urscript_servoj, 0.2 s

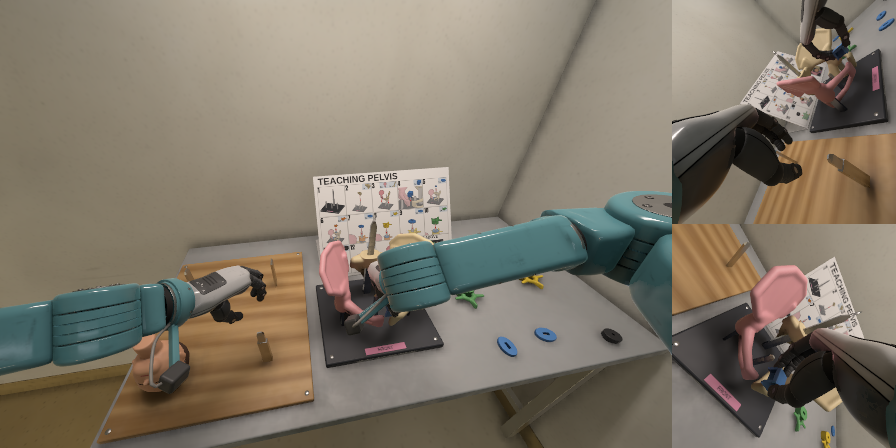R joints 102 40 -99 131 48 -98 84, 467 -172 134, 0 -28 -96, 100 3 -1, 21, tips 14 28 124, 24 63 125, 6 65 125. L joints 101 53 -101 130 34 -45 54, 500 100 150, 31 -10 -95, -66 69 -29, 32, tips 15 -23 125, 23 -70 126, 7 -70 125. Torso joints 226. Base. Head -10 35. Camera 189 -15 535, 81 -14 -57, -17 -98 0
servoj([1.7865, 0.6938, -1.7193, 2.2836, 0.8443, -1.7063, 1.4611]) # right
rq_move(199) # right
set_thumb([0.014, 0.028, 0.124]) # right
set_index([0.024, 0.063, 0.125]) # right
set_middle([0.006, 0.065, 0.125]) # right
servoj([1.7566, 0.9297, -1.7678, 2.2735, 0.5950, -0.7878, 0.9367]) # left
rq_move(171) # left
set_thumb([0.015, -0.023, 0.125]) # left
set_index([0.023, -0.070, 0.126]) # left
set_middle([0.007, -0.070, 0.125]) # left
set_torso([0.226])
set_base([0.000, 0.000, 0.0000])
set_head([-0.1747, 0.6096])

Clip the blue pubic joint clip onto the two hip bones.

servoj([1.7859, 0.6263, -1.7443, 2.2581, 0.8354, -1.7859, 1.4849]) # right
rq_move(238) # right
set_thumb([0.017, 0.044, 0.120]) # right
set_index([0.022, 0.054, 0.123]) # right
set_middle([0.006, 0.059, 0.122]) # right
set_index([0.024, -0.070, 0.126]) # left
set_middle([0.007, -0.071, 0.125]) # left
set_head([-0.1757, 0.6105])
